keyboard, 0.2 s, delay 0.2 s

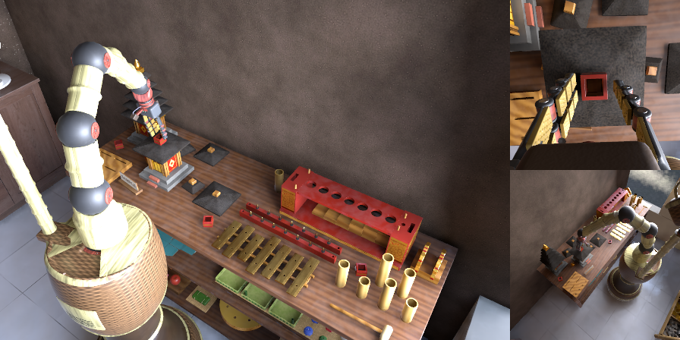R -453 1172 1556, 10 99 14, 83 0 -56, 54. Base. Camera 1422, -1 67 74, 100 2 0

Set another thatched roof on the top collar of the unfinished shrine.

> d35 f7 s23 k1 j1 x3
